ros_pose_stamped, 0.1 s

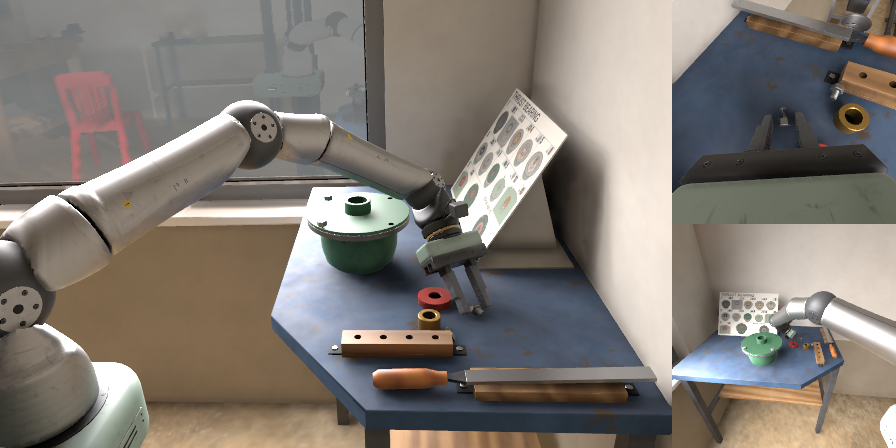R 381 -570 16, -62 -35 -71, -49 87 0, 32. Camera -461 -428 553, 91 9 -41, 8 -100 -5
pose: {position: {x: 0.3814, y: -0.5697, z: 0.0164}, orientation: {x: 0.234, y: -0.894, z: 0.097, w: 0.370}}
gripper: {position: 0.0322}

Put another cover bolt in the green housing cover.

pose: {position: {x: 0.3814, y: -0.5697, z: 0.0166}, orientation: {x: 0.234, y: -0.894, z: 0.097, w: 0.370}}
gripper: {position: 0.0122}
